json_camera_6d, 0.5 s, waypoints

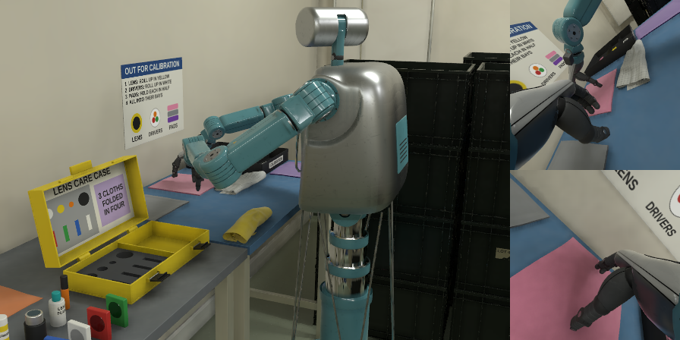R -255 24 2252, -2 96 27, -92 -12 38, 96, tips 15 -12 123, 22 106 124, 4 106 126. L -198 44 2048, -4 87 50, 14 50 -86, 40, tips 15 -19 124, 21 -74 125, 4 -74 125. Base. Camera 1462, 1 -97 -26
{"right": {"position": [-0.255, 0.024, 2.252], "rotation": [-0.399, 0.236, -0.886, -0.917, -0.123, 0.380], "gripper": 0.096, "thumb": [0.015, -0.012, 0.123], "index": [0.022, 0.106, 0.124], "middle": [0.004, 0.106, 0.126]}, "left": {"position": [-0.198, 0.044, 2.048], "rotation": [0.990, -0.033, 0.141, 0.138, 0.497, -0.857], "gripper": 0.040, "thumb": [0.015, -0.019, 0.124], "index": [0.021, -0.074, 0.125], "middle": [0.004, -0.074, 0.125]}, "base": [0.000, 0.000, 0.000]}

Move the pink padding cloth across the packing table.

{"right": {"position": [-0.256, 0.035, 2.255], "rotation": [-0.399, 0.236, -0.886, -0.917, -0.125, 0.379], "gripper": 0.096, "thumb": [0.015, -0.012, 0.123], "index": [0.022, 0.106, 0.124], "middle": [0.004, 0.106, 0.126]}, "left": {"position": [-0.199, 0.044, 2.048], "rotation": [0.990, -0.033, 0.141, 0.138, 0.497, -0.856], "gripper": 0.040, "thumb": [0.015, -0.019, 0.124], "index": [0.021, -0.074, 0.125], "middle": [0.004, -0.074, 0.125]}, "base": [0.000, 0.000, 0.000]}
